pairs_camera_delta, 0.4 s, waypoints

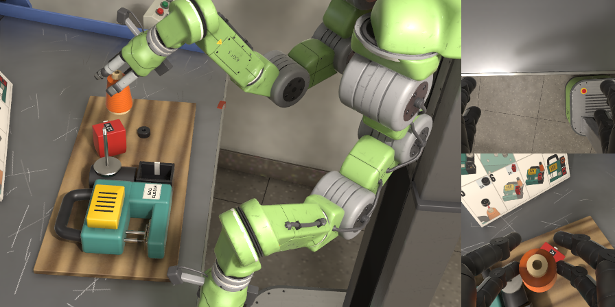R -235 -157 1306, -68 33 66, 40 -59 70, 33, tips 18 -25 147, 18 24 147, -18 26 147, -18 -27 147. L -40 291 1066, -26 72 64, 11 -64 76, 126, tips 18 74 147, 18 -74 147, -18 -74 147, -18 74 147. Base. Camera 1008, 6 -75 -66

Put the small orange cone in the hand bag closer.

R: position x=-19 y=+27 z=-57 rotation rx=+0.3 ry=-4.9 rz=-3.7 grip=+1 thumb thumb_x=+0 thumb_y=+0 thumb_z=+0 index index_x=+0 index_y=+0 index_z=+0 middle middle_x=+0 middle_y=-10 middle_z=-2 ring ring_x=+0 ring_y=+11 ring_z=-3 | L: position x=+0 y=+0 z=+0 rotation rx=+0.1 ry=+0.0 rz=+0.0 | base forward=+0 left=+0 turn_left=+0.0
